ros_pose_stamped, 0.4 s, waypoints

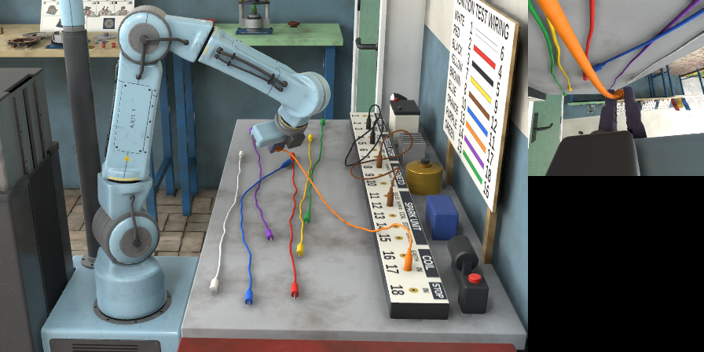R 372 164 68, -29 58 -76, -85 -52 -7, 10. Base. Camera 412 -1302 597, -5 92 -38, 100 4 -1
pose: {position: {x: 0.3724, y: 0.1639, z: 0.0676}, orientation: {x: -0.824, y: 0.451, z: 0.282, w: 0.197}}
gripper: {position: 0.0104}
base: {forward: 0.0000, left: 0.0000, turn_left: 0.000}

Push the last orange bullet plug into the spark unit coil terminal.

pose: {position: {x: 0.4066, y: 0.0886, z: 0.1238}, orientation: {x: -0.917, y: 0.349, z: 0.117, w: 0.152}}
gripper: {position: 0.0000}
base: {forward: 0.0000, left: 0.0001, turn_left: 0.000}
